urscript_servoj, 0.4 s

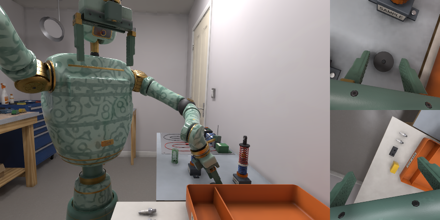R joints 134 32 -102 87 -102 127 -164, 451 -169 1304, 0 0 -100, 11 99 0, 110. L joints 68 26 -84 80 76 -110 -33, 557 216 894, 28 39 -88, 82 -58 0, 53. Torso joints 387. Base. Camera 856 -404 1242, -67 73 -13, 73 68 3
servoj([2.3449, 0.5613, -1.7786, 1.5229, -1.7828, 2.2117, -2.8540]) # right
rq_move(0) # right
servoj([1.1925, 0.4471, -1.4702, 1.3925, 1.3303, -1.9206, -0.5676]) # left
rq_move(131) # left
set_torso([0.387])
set_base([0.000, 0.000, 0.0000])

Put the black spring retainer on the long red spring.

servoj([1.1645, 0.4342, -1.4797, 1.3562, 1.2752, -1.8627, -0.5906]) # left
set_base([0.000, 0.000, 0.0002])
